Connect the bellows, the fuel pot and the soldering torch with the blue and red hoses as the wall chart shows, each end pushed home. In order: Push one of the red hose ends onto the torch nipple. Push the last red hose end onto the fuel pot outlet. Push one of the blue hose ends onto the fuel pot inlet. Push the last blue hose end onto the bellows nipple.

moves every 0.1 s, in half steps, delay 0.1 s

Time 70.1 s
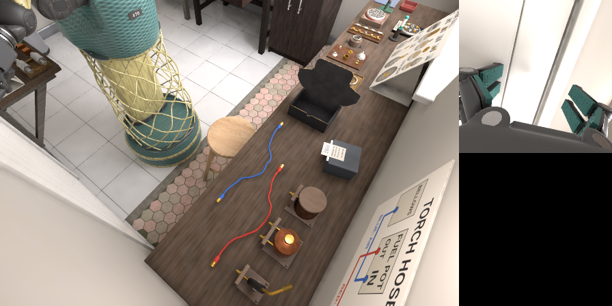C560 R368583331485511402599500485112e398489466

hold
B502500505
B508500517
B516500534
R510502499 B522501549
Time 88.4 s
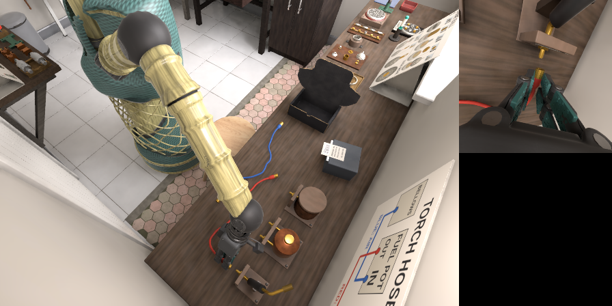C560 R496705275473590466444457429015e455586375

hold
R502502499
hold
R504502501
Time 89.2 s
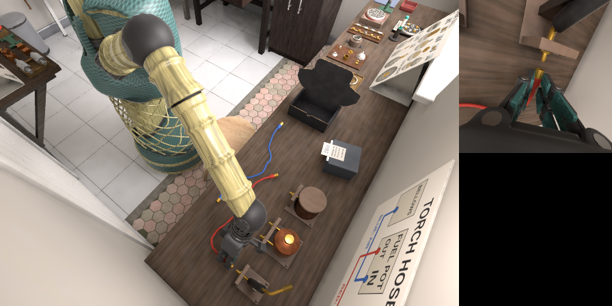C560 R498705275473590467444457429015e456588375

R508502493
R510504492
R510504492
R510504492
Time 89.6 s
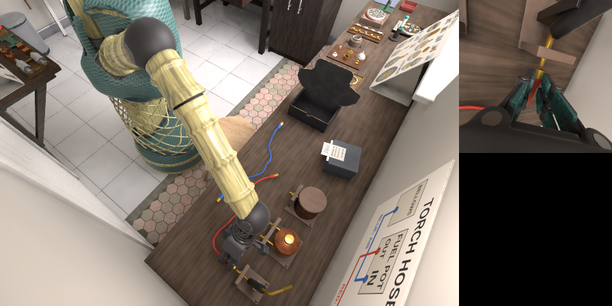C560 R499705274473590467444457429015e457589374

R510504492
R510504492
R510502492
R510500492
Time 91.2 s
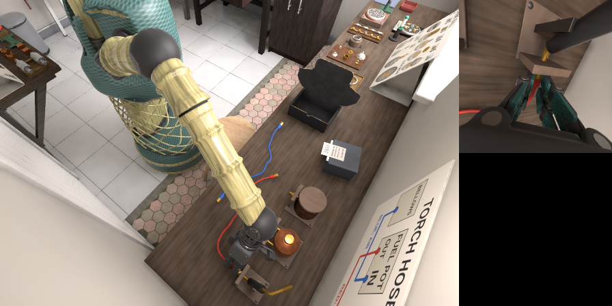C560 R503705271471590468445457429015e459594371

R499502503
hold
hold
R502502499
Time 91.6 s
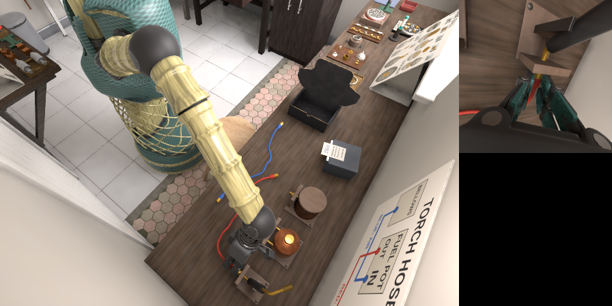C560 R503705271473590466444457429015e459592372

hold
hold
hold
hold
hold
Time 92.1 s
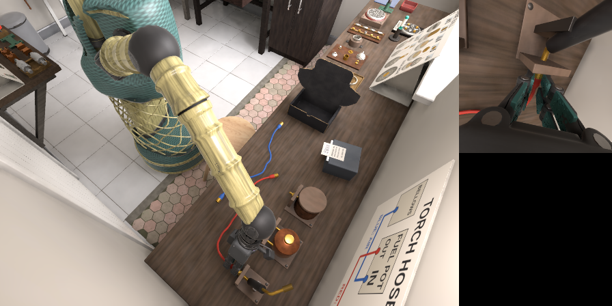C560 R503705271473590467445457429015e458592372

hold
hold
R500502500500500500515
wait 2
R504504499
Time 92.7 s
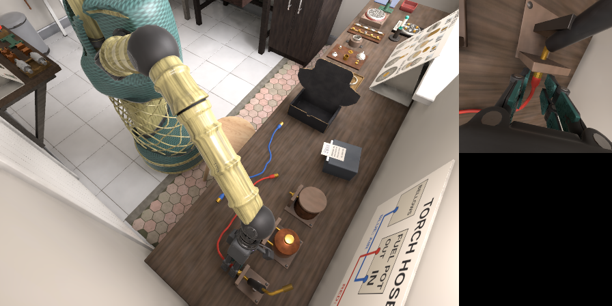C560 R502705271473590467444457429030e458592372

hold
R504504501
hold
hold
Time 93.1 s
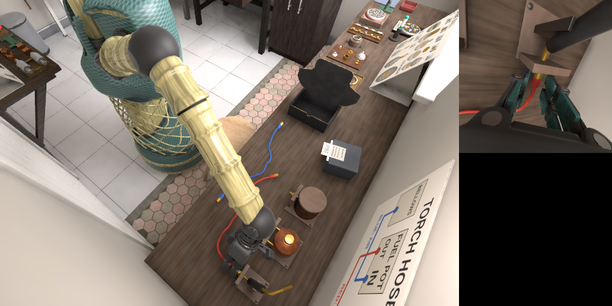C560 R503705271473590467444457429030e458592372

R499504498
hold
hold
R503492503
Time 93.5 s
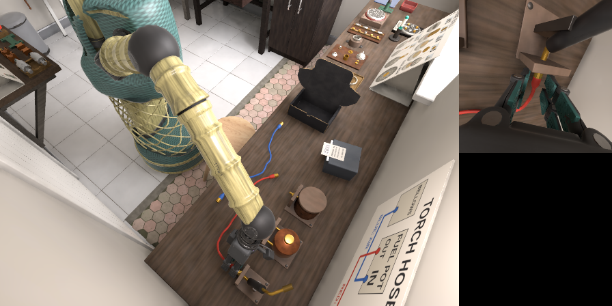C560 R502705271473590467445457429030e458592372

R505482509500500500503
R505470515
R507466519500500500504
R507472514
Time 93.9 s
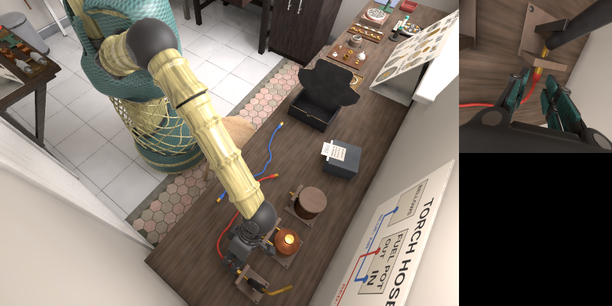C560 R503700274473590466445457429034e458589374

R507484513
R511490524503496501500
R517490543504488501500
R528490566506480498500
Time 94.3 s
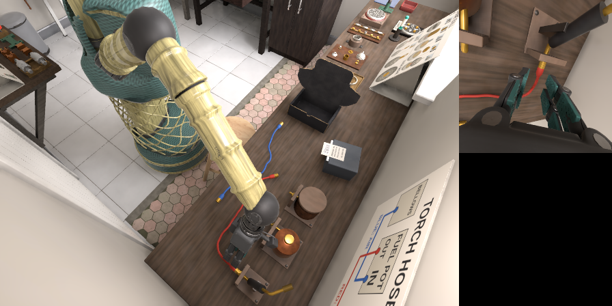C560 R505696279474591467446458427034e457585378

R537496585509474495500
R542500593509470495500
R543502597509468497500e469452532
R544502599508468497503e468454530
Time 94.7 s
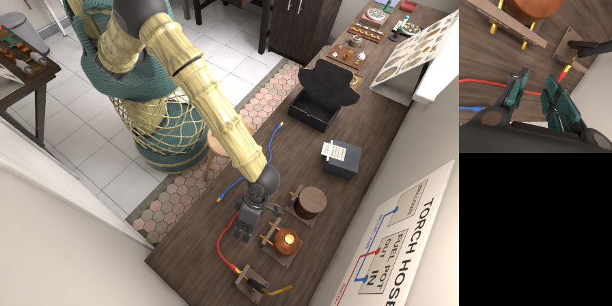C560 R512694297484593467461463415034e454576385

R544502601507468495500
R544500599506468494500
R544500599506466494500
R544500599505466496500
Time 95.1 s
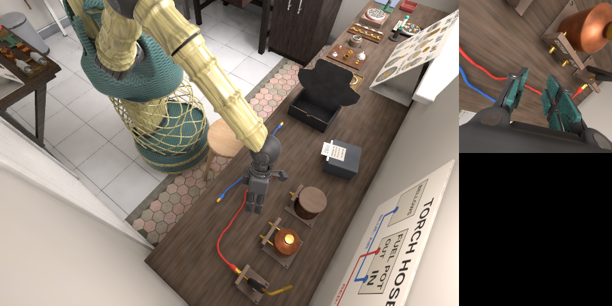C560 R522694319495595468483467407037e450568392

R544500599502466495500
R544502599502466495500
R543504597502468495500e483476525
R544516586501470497500e498486524
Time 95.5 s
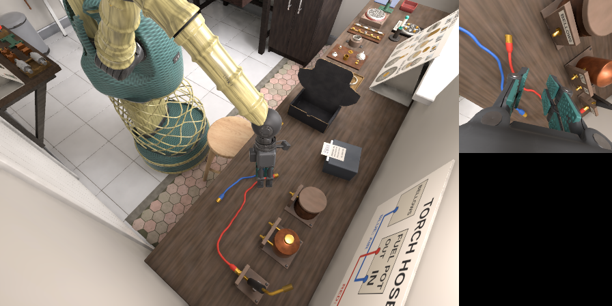C560 R530693339505595469504469405037e448562400

R541530573500472500500e515496524
R533550544499480503500e531512515
R523560511498488505500e537524504
R512552492498496505500e528522496
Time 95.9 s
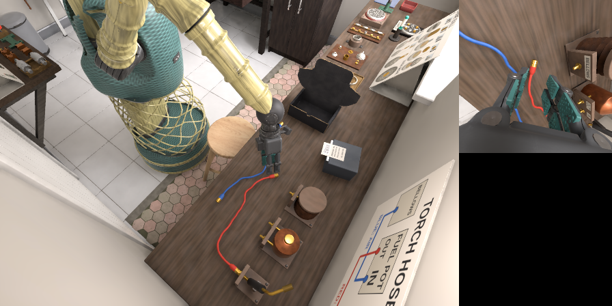C560 R538699355511595469522468408037e453562404

R505534490499500504500e516512497
R502514495
hold
R501504497
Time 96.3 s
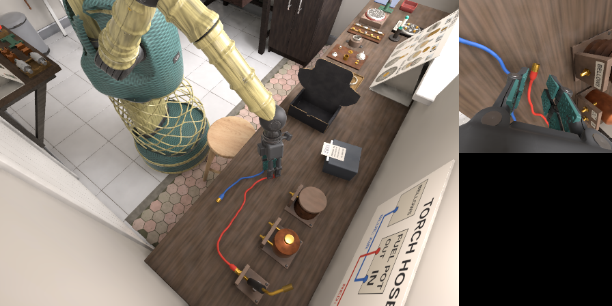C560 R539706354509595469525468409037e458567403

hold
R501504497
R502512499500498500500
R503522501500496500492
R504532499
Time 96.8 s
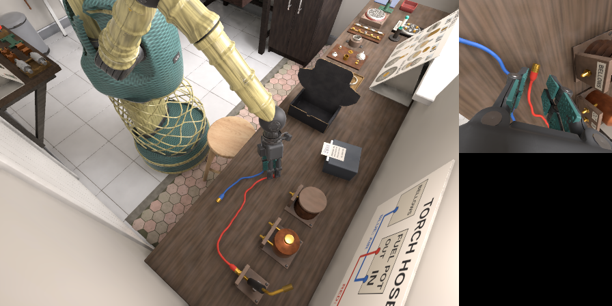C560 R539707354509595469525467409037e459567403

R504536494500498500490
R504532492
R502524493
R503512497
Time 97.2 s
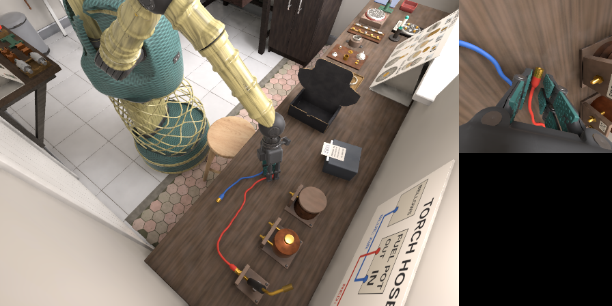C560 R540714353509595469527468409024e462571402

R502506499
R502506499500500500476
hold
hold
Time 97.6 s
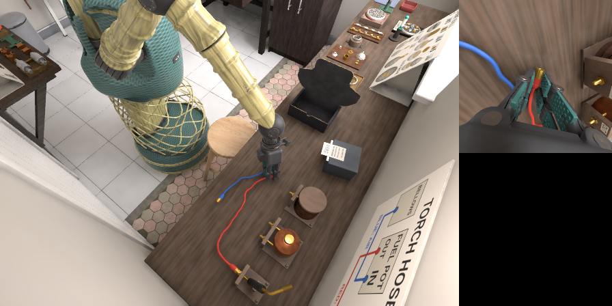C560 R540714353510595469527467409015e463571402

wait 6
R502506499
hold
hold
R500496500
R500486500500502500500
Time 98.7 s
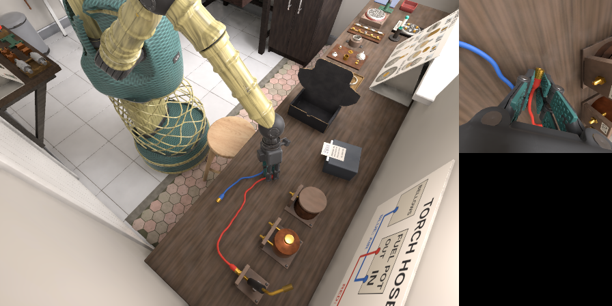C560 R540714353510594469527467409015e463571402

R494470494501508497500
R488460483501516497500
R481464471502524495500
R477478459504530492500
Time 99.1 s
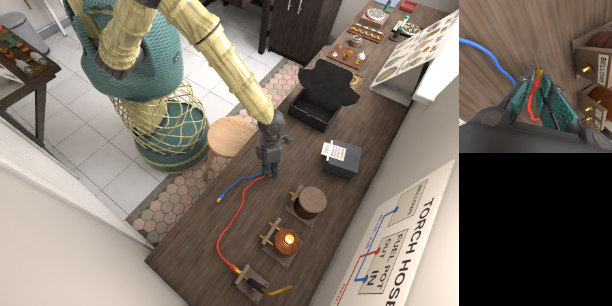C560 R538707351509595469518467407016e459568403

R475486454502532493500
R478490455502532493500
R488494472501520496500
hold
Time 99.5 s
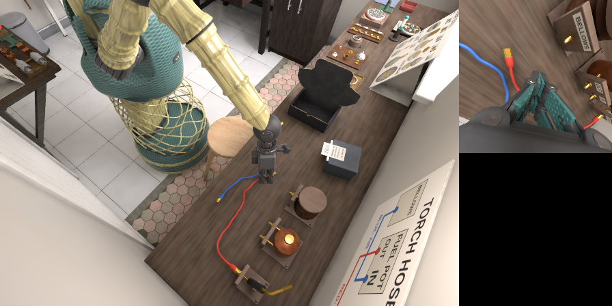C560 R532703341507595469495469405000e456566402

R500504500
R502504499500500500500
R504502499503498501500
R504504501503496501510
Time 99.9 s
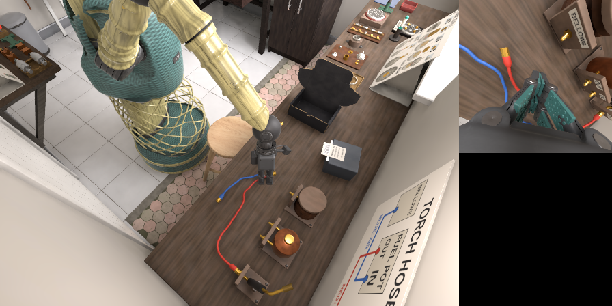C560 R532703341507595469494469405000e455566402

R505504502506492504508
R509504507511488507511
R512506509517482507500
R514508510520478508509
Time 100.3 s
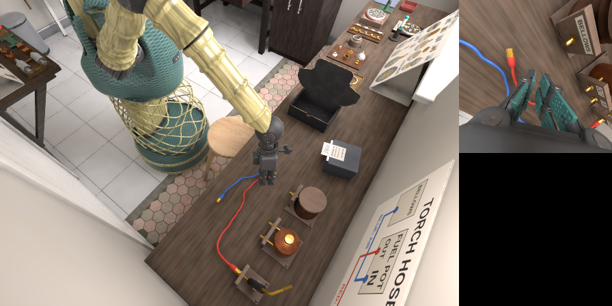C560 R534703343506597475502475403014e453567396

R515508512522476509500
R516508515524474508507
R515508514526474508500
R515508512525476506505
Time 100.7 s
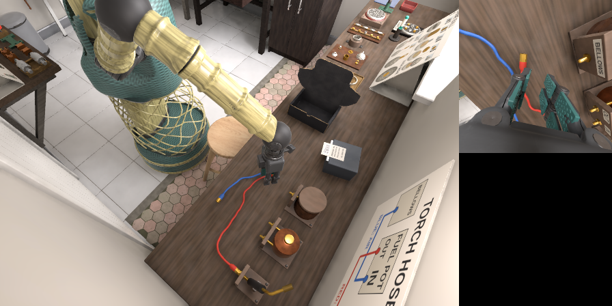C560 R536704346503600492522492403028e446574381

R515512512526476508500
R513512512526478508500
R510514509526482508500
R506514506522488509500
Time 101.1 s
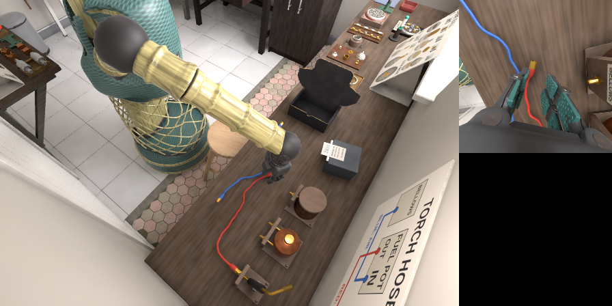C560 R539705348497600509537509407033e444584368

R505514502516494509500
R504512501511498507503
R502508499
R502506499503500501500
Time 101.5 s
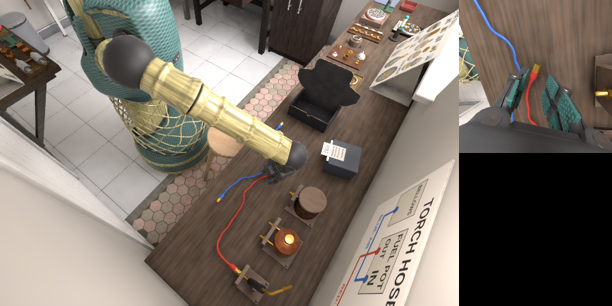C560 R540707349490597522541524412036e446592363

R502504499
hold
hold
hold
R499510504
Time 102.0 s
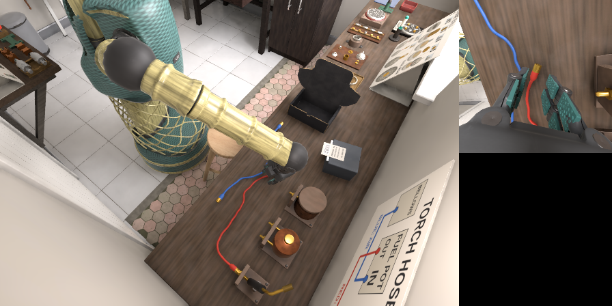C560 R540707349490597522541524412036e446593363

R498518507500498500492
R499526509
R498532511500498500490
R497532510
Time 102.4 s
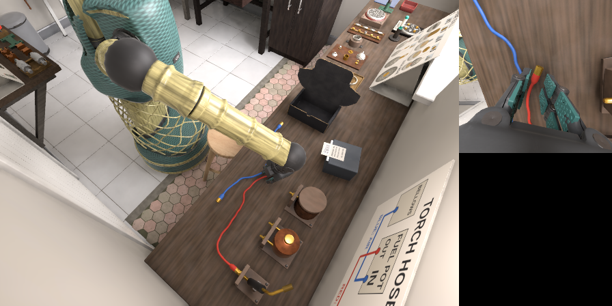C560 R539711351490597522542524413026e447593362

R499524504
hold
R502506499
R502504499500500500476
